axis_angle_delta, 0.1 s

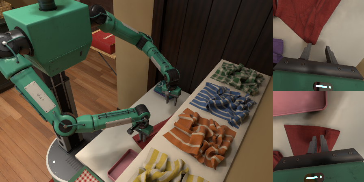R 568 92 846, 7 1 -100, -100 -7 -7, 12. L 567 395 908, 14 2 -99, -99 -8 -14, 44. Base. Camera 950 -490 1812, -45 60 -66, 78 62 3

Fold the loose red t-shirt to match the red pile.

right position: -1.5 0.7 -0.3; rotation: 0.00 0.47 -0.88 3.1
left position: 1.2 -0.7 -2.4; rotation: -0.04 0.74 -0.67 3.7; gripper: 1.5
base: 0.0 0.0 0.0
